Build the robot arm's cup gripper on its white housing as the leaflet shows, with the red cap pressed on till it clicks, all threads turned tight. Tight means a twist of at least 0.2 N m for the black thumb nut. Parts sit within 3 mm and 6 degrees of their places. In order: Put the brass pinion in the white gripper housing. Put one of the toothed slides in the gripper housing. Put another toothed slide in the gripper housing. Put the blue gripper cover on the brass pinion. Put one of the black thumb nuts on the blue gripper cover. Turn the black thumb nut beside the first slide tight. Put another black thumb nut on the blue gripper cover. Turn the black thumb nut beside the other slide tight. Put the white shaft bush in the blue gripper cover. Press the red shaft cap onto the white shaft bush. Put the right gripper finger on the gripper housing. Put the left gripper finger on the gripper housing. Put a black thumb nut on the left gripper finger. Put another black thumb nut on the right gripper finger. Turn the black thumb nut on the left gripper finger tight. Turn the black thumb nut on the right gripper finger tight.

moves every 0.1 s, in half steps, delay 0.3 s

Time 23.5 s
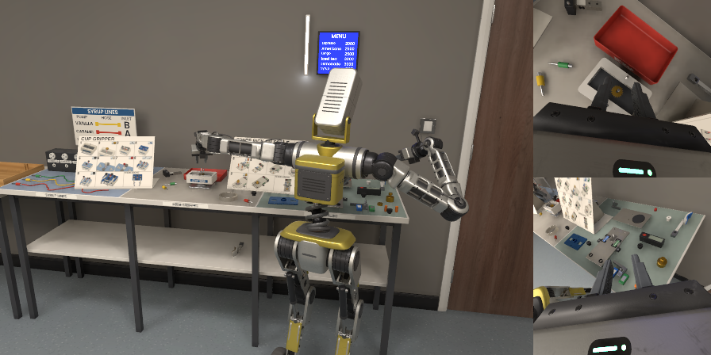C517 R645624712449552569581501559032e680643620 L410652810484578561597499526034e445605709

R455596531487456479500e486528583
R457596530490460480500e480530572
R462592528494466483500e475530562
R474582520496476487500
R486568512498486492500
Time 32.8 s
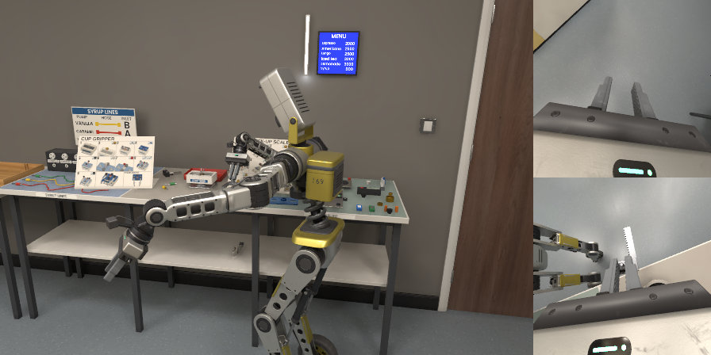C517 R458652731477578442408502539011e533645775 L393652501440578482471499596034e493605540

R453492598498556496500
R454490599496558497500
R454490599495558498500
R454490599496556500500
R453490598496554500500e473486496
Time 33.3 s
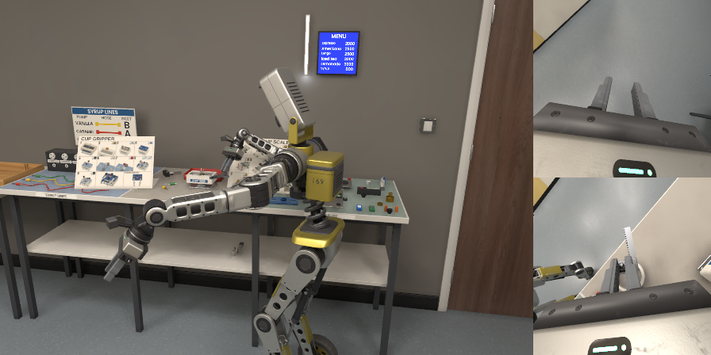C517 R445650757455578456437507577011e534640777 L393652501440578482471499596034e493605540

R455490598496552500500
R455490598497548499500
R457492598497544499500
R459502592498538501500
R464516581498532501500
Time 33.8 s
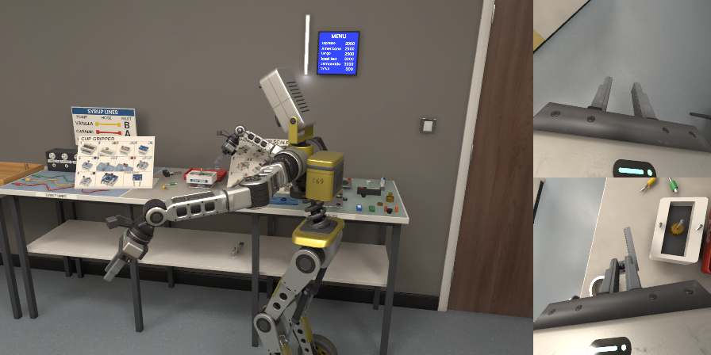C517 R432648784440577480483512598011e529636777 L393652501440578482471499596034e493605540

R477532552498520501500
R488544521501510502500
R496544504
R497534499
R499518498500500500500
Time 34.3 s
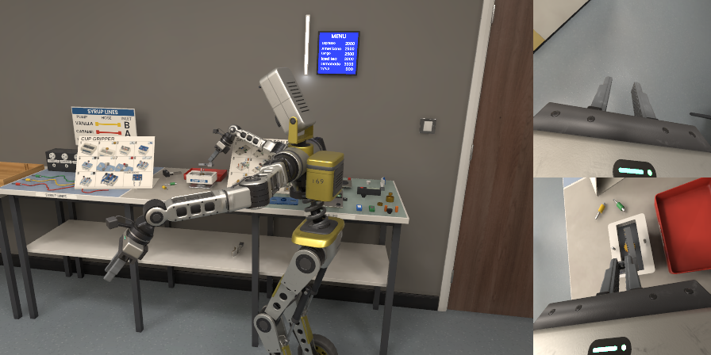C517 R423651806436577497514515598011e518628774 L393652501440578482471499596034e493605540

hold
hold
hold
hold
hold
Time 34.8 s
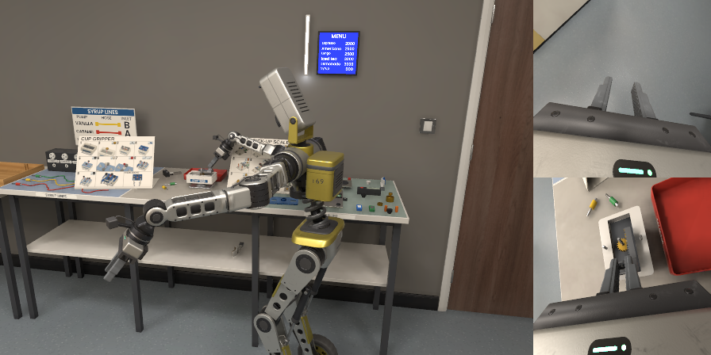C517 R422659807436577499516514598011e519632774 L393652501440578482471499596034e492605540

R502496499
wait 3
R500506500
R500510500501502502500
R500512500
R500508500
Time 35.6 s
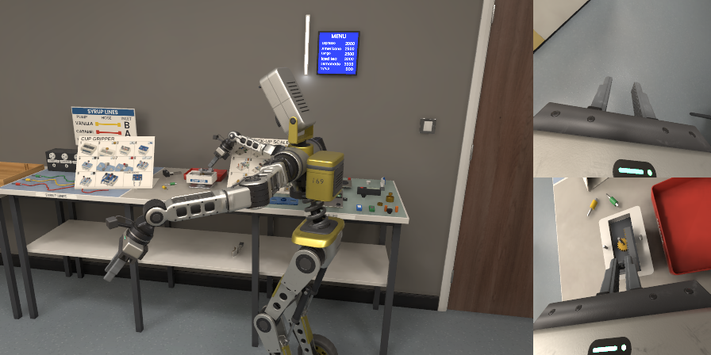C517 R422658807436577499516514598011e519632774 L393652501440578482471499596034e492605540

R500506500
R500504500
R501502502
R499500503
R500500504502500499500
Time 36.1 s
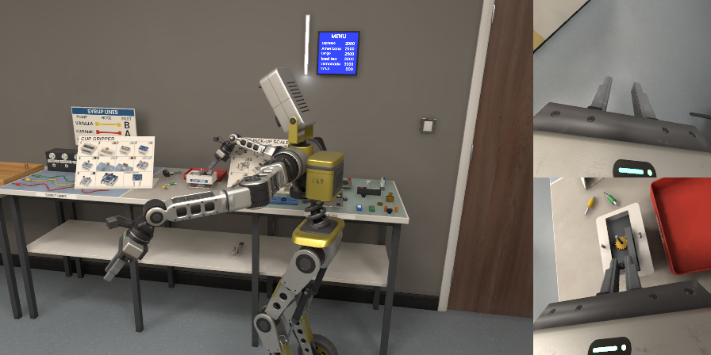C517 R422661807436577500517514598011e520633774 L393652501440578482471499596034e492605540

R502500504504500500500
R500502500510500497500
R502504499514500497500
R499504498517500498500
R501506497515500499500
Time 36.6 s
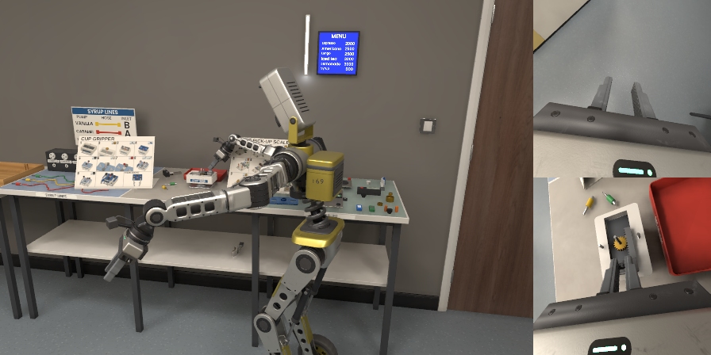C517 R422662807436577501516512598011e520633773 L393652501440578482471499596034e493605540

hold
R502502499504500498500
R500500500
hold
hold
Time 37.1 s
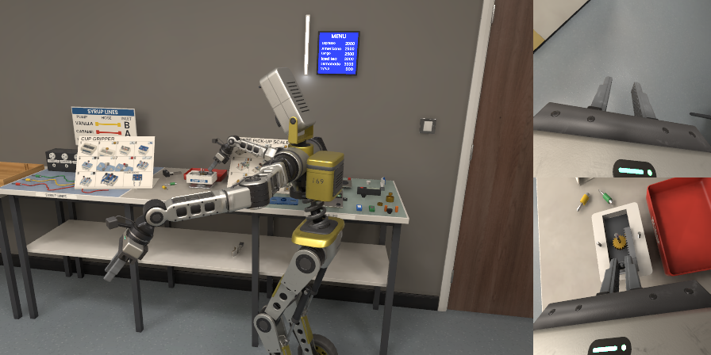C517 R422663807437577510517501599011e522635774 L393652501440578482471499596034e492605540

hold
R500500500
R500502500
R500504500
R500504500
R500504500
R500506500
R502504499
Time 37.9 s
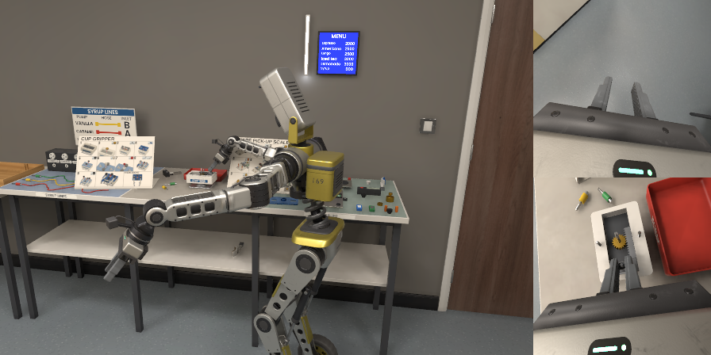C517 R422664807438578510517500599011e521635774 L393652501440578482471499596034e492605540

hold
hold
R504500500
hold
R504500498500500500500
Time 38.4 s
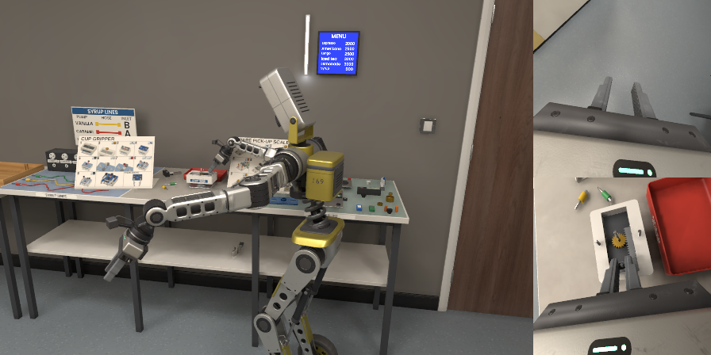C517 R422665806438577511517500599011e522636774 L393652501440578482471499596034e492605540

hold
hold
R502502499499500498513
hold
R502500499
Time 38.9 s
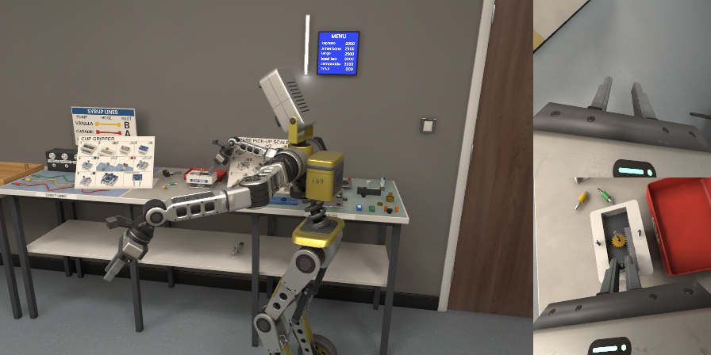C517 R422665806437577511517500599011e522636774 L393652501440578482471499596034e492605540

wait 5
R500502500
hold
hold
hold
R500474500
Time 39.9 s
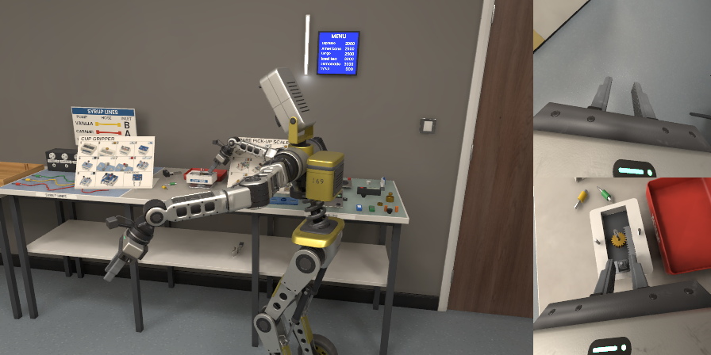C517 R423665806438577511517500599024e522636774 L393652501440578482471499596034e492605540

R500446500
R500418500
R500406500e484464504
R500396500
R499396498500500500500
R500394500
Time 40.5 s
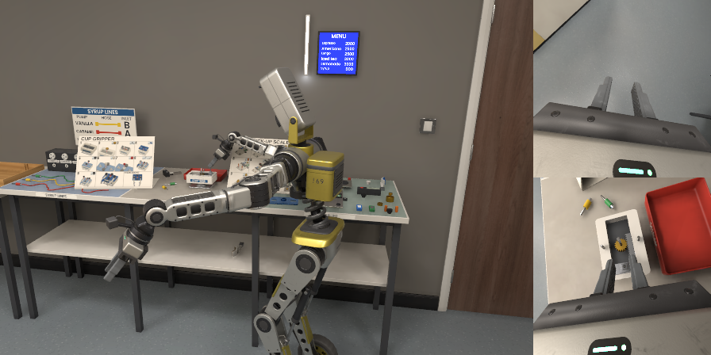C517 R423655806438577511517500599024e521632775 L393652501440578482471499596034e492605540

R503396501501500502508
R513396504
R527402509
R547412514
R566426520501502502500
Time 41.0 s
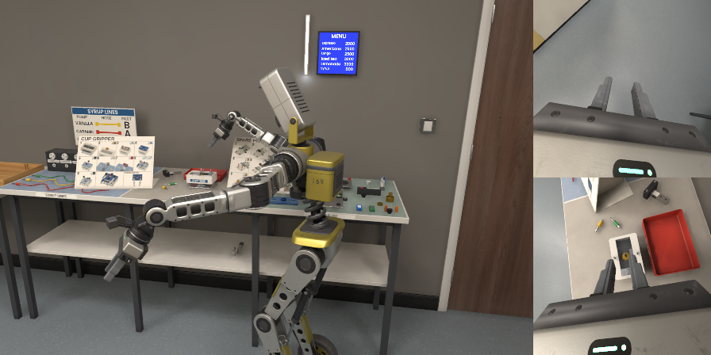C517 R423627806437577511517500599029e516618775 L393652501440578482471499596034e493605540

R582444526
R592462528
R597476528498500501500
R599486528e564516526
R602494529500502500500e569520521 Le502504499
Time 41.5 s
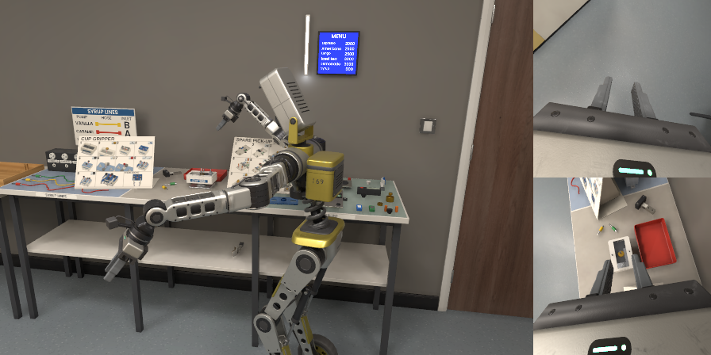C517 R437605811436576512518499598032e522608779 L393652501440578482471499596034e493605540

R602498529e573518517
R600500530501500502500
R600502530
R600500530498500501500
R602500529
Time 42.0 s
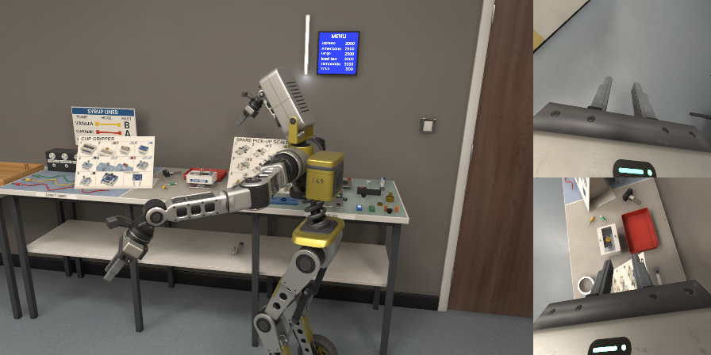C517 R464601819436575513519500598032e541612786 L393652501440578482471499596034e493606540

R601500528500502500500
R602500529
R600502530501500502500
R600502530
R602502529
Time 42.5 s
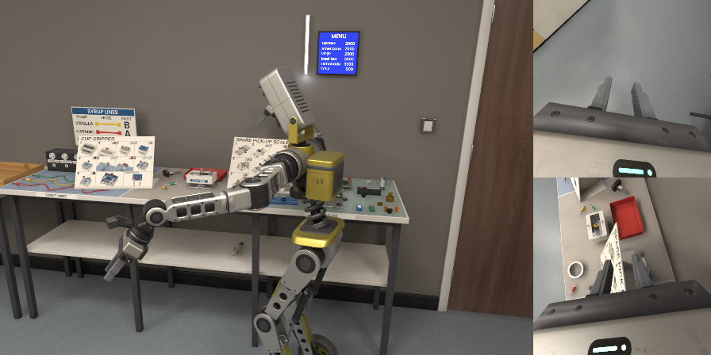C517 R491601828435575513520500598032e562613787 L393652501440578482471499596034e493606540

R601504528500502500500e599442461
R599508528e592434452
R599518528499502503500e570454456
R595532528e548478467
R589548527
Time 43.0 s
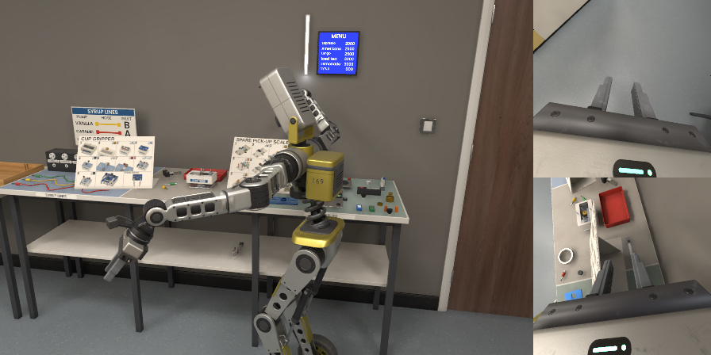C517 R518602836434574514520500598032e586605781 L393652501440578482471499596034e493606540

R576566522500500500500
R560580517
R542592512500502500500
R527600509
R513606503
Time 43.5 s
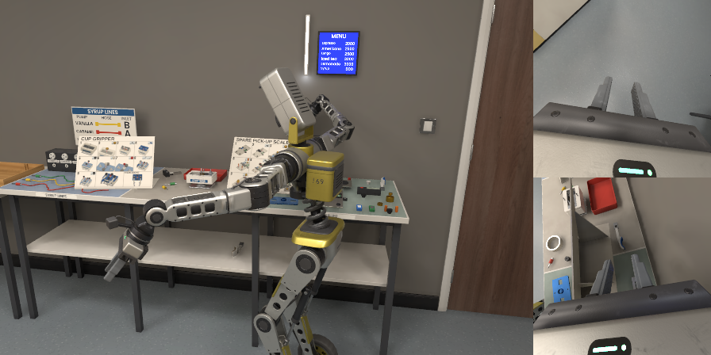C517 R543612844433573514521500598032e600599772 L393652501440578482471499596034e493606540

R504606500500500500500
R500606500
R500606500500502500500
R500604500
R500598500
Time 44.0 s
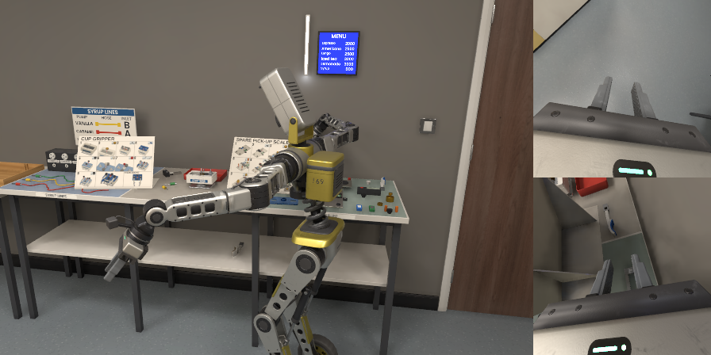C517 R549639846432572515522500598032e606602769 L393652501440578482471499596034e493606540

R500582500e493526508
R502564499500500500500e493522508
R500536500
hold
hold
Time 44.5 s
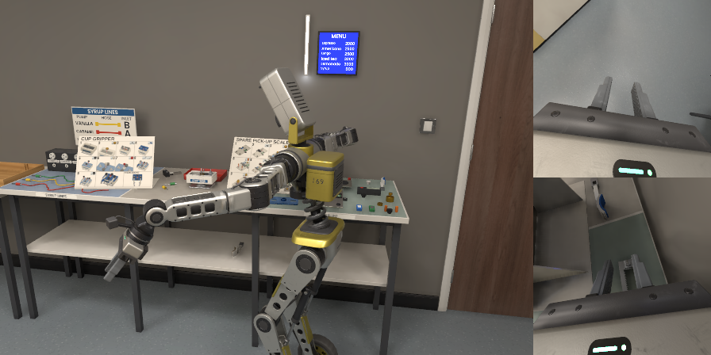C517 R549665846432572515523500597032e605608770 L393652501440578482471499596034e493606540

hold
R491512504
R480522510
R479528511
R485528510502502499500
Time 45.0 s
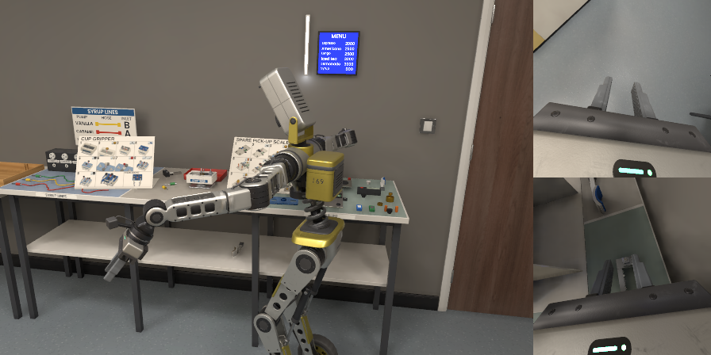C517 R549670846432572515522500597032e604609771 L393652501440578482471499596034e493606540

R491526504
R496522502
R500518500
R500514500
R500508500
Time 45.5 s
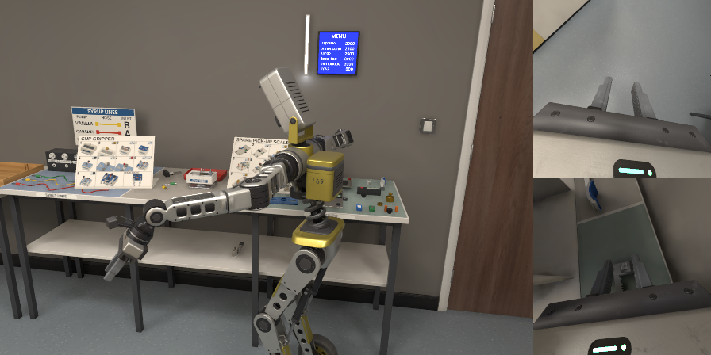C517 R545677848433572516523500597032e599611774 L393652501440578482471499596034e493606540

hold
hold
R500500500500500500468
hold
hold
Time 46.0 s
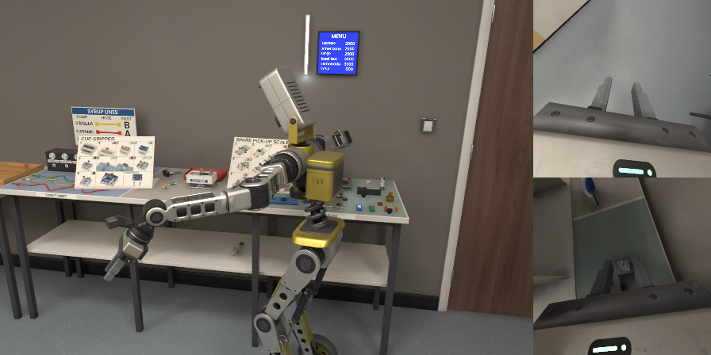C517 R545680848433572516523499597032e598611775 L393652501440578482471499596034e493606540

hold
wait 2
R500476500
R499448498
R491420500500506500500
R479406499500512500500
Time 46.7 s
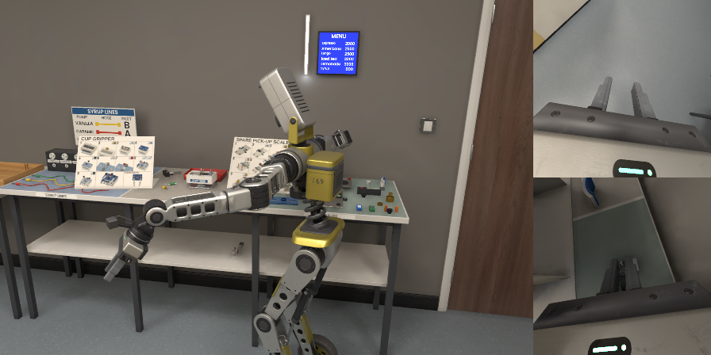C517 R545679848433572516523500597011e598611775 L393652501440578482471499596034e493606540

R469400500501516502500
R462400499499518503500
R457400499499520503500e510480488
R454400498500522500500e504482494
R454400498500524500500
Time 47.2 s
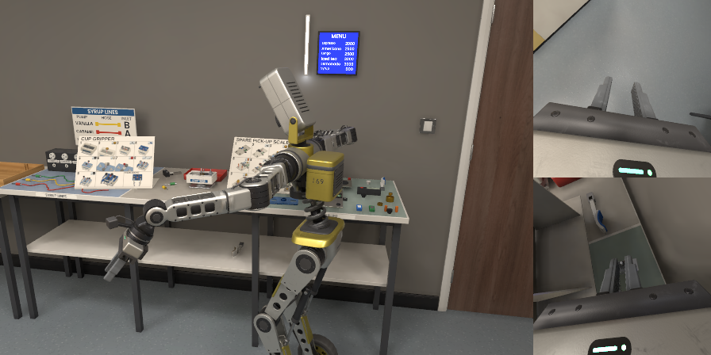C517 R540657848435572523532499595011e604606771 L393652501440578482471499596034e493606540

R453404496499526503500
R451404496499526503500
R449406492501524502500
R446408491501524502500
R444408490500522500500
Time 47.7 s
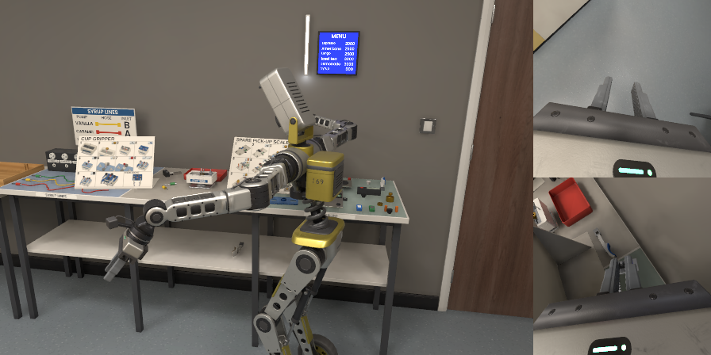C517 R528631847441572536552500586011e604599770 L393652501440578482471499596034e493606540

R445412489500520500500e435536548
R448420490501518502500e410562556
R453424490502516504500e383568557
R454430489501512502500e371546547
R466448490500508500500e406516527
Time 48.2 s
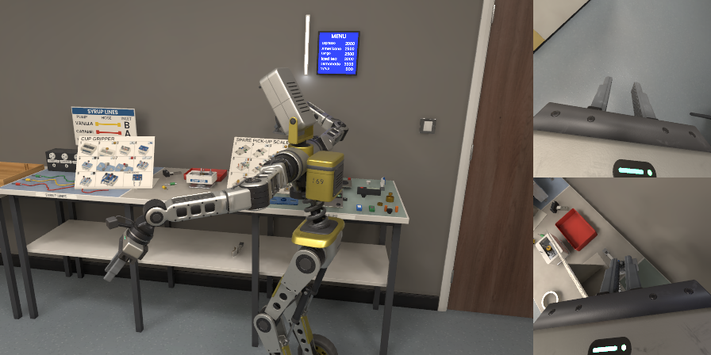C517 R513607844450573547568499573011e593601778 L393652501440578482471499596034e493606540

R484474495
hold
R500498500
hold
hold
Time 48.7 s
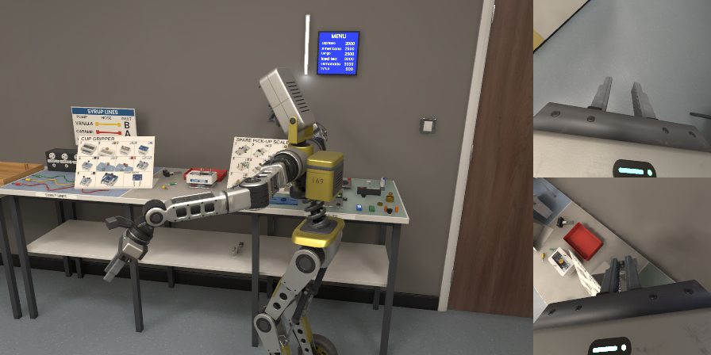C517 R506595842454572551574499568011e568611787 L393652501440578482471499596034e493606540

hold
R499498498
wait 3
B498500501
B491500507
B479500517
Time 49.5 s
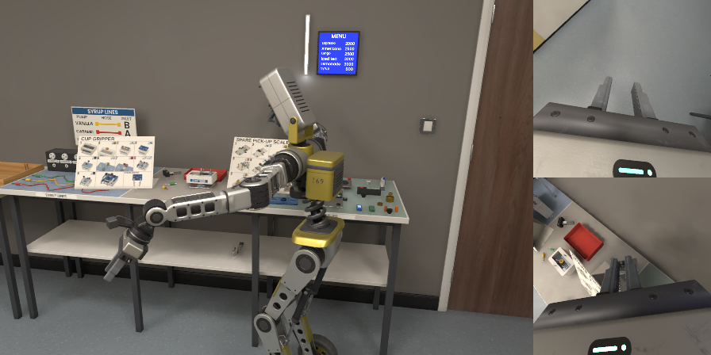C517 R505595842453572551573499568011e568611787 L393652501440578482471499596034e493606540

B466499528
R504496496501500502500 L506498495 B455498537
B447498544
R501498497 L504500498 B441498549
B437497552
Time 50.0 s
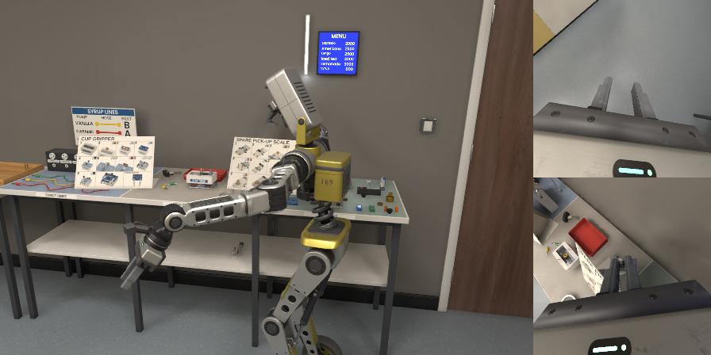C517 R503595835450572548569499572011e569611785 L413652488441578478465499594034e505606534

L502500499 B436497552
R501500502 B439497550
B445497546
R498500501 B452498540
L496500502 B462499532
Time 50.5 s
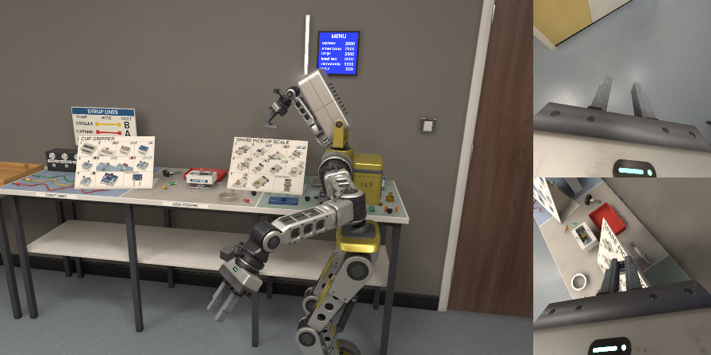C517 R502595813442572538554500584011e576611776 L479652455446578468448499585034e559605519

B474499522
R498500501 B487500511
R499502503 L493500504 B500500503
B513500500
B526500500
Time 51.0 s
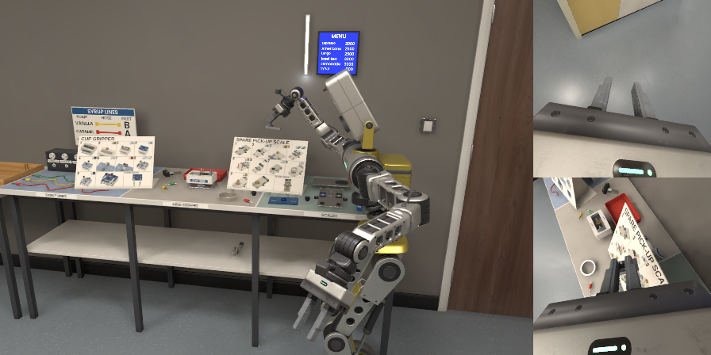C517 R503594799437572531544500590011e582611771 L524652441450578462438499579034e600605513

R496502500 L497502499 B537500501
B547500501
B554500501
R498500501 B560500501
B564500501
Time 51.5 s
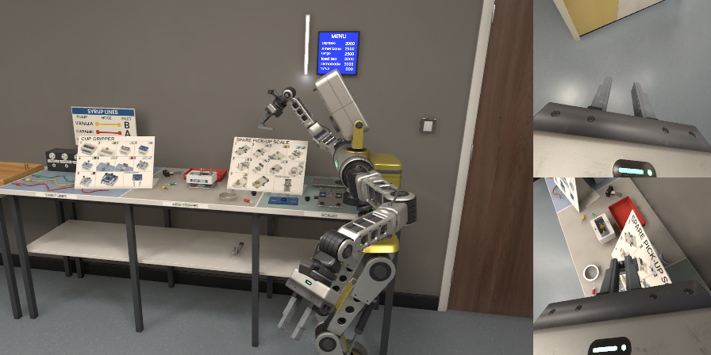C517 R491595800437572530543500590011e572611771 L511652442450578461438499578034e592605514

B565500501
B563501502
B559501502
B553500501
B544499500
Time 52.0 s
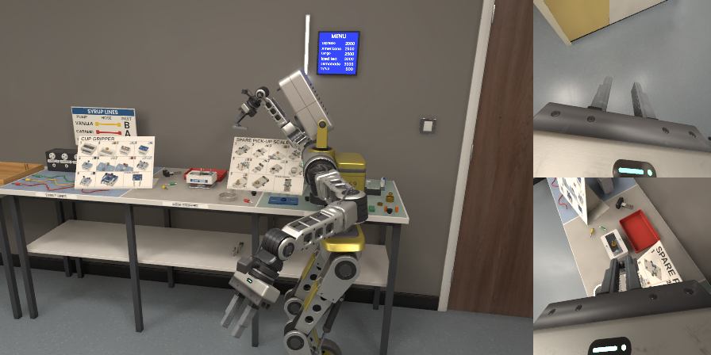C517 R456595802437572530543500590011e539611773 L478652444451578461438499578034e560605516

B534500500
B522500501
B510500500
B508500492
B515500476
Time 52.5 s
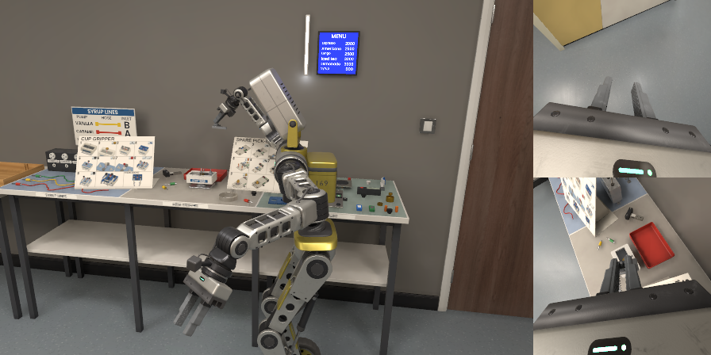C517 R431595802437572530543500590011e512611774 L454652445451578461437499578034e533605517

R498500501 L495502503 B524499464
B526499464
R501500502 L498500501 B517500477
hold
R506494495 L508498494
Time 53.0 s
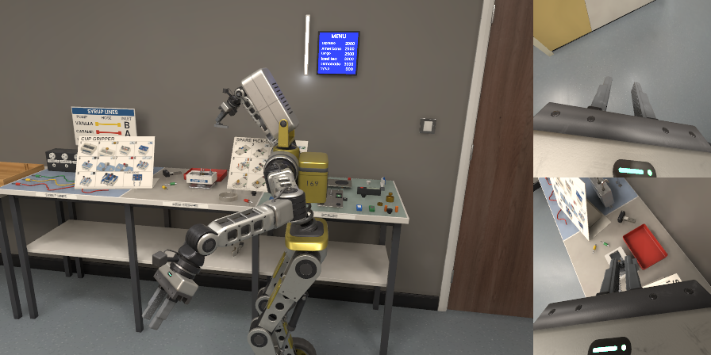C517 R435595810440572535549500587011e512611776 L431652452448578465443499582034e518605518

hold
L498500501
hold
hold
hold
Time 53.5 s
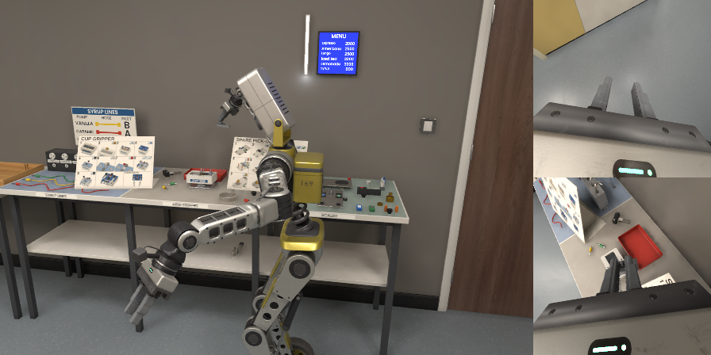C517 R437595813441572536552500586011e513611777 L424652455447578466445499584034e508605519

hold
R479526499502496499500
R459554498502492499500
R443574497504488498500
R436578498505486497500
R433582496505482497500
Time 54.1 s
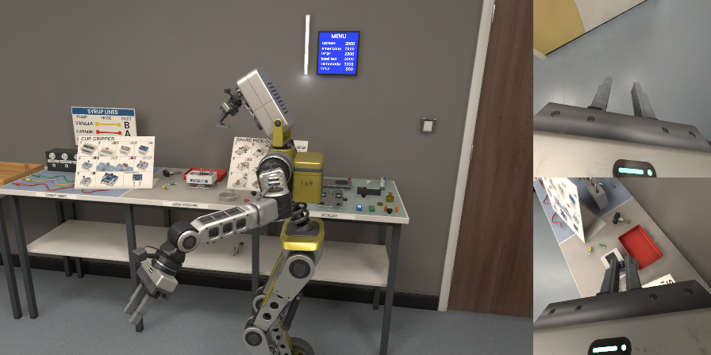C517 R435597813440572536551499586011e513611777 L424652455447578466445499584034e508605519

R433584496507480496500
R435584495507478496500
R436582497508478498500
R436584497506480499500
R436584497506482499500
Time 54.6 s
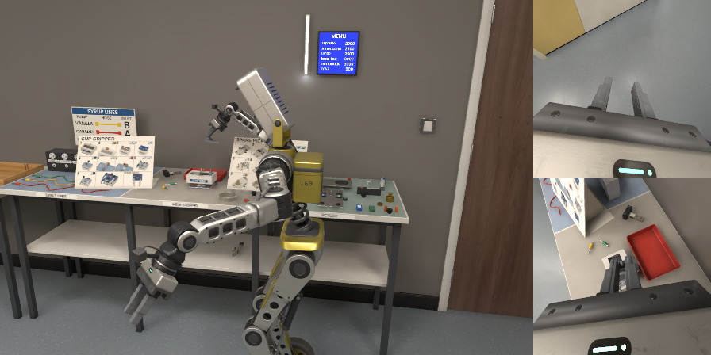C517 R418618812437572530538494592011e511618777 L424652455447578466445499584034e508605519

R440584497506484499500
R449582496506486499500
R470574497504490500500
R488564499
R497548499502498499500
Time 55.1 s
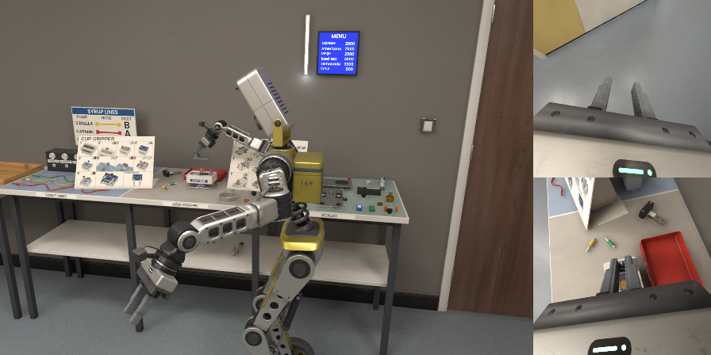C517 R401642811434571523520488597011e501626773 L424652455447578466445499584034e508605519

R499536498
R500518500500500500500
hold
hold
hold
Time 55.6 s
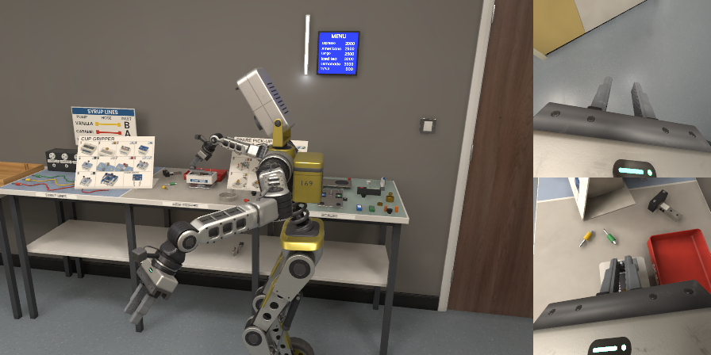C517 R397658810433571521515485598011e499631771 L424652455447578466445499584034e508605519

hold
hold
R500498500
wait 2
R499504498
R498508496
R499510498
R499508498
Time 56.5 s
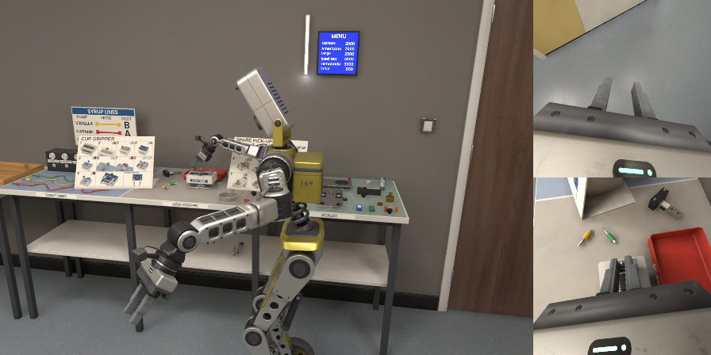C517 R397659811433571521516486598011e499632771 L424652455447578466445499584034e508605519

R502506499
R502504499
R501502497
R500500496
R500500496497500499500
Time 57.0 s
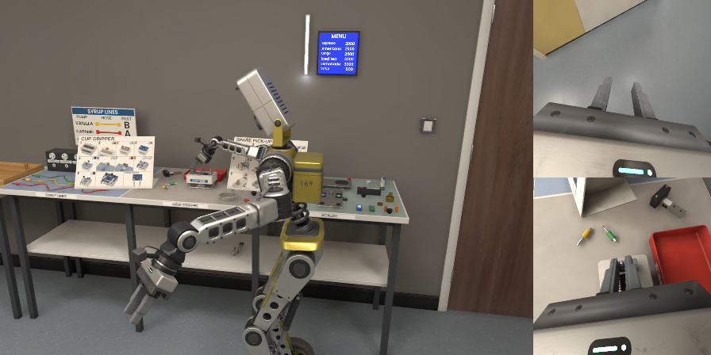C517 R397661810433571521516486598011e499632771 L424652455447578466445499584034e508605519

R498500496496500500500
R499502498490500503500
R500504500486500503500
R500504500484500504500
R498504501486500503500
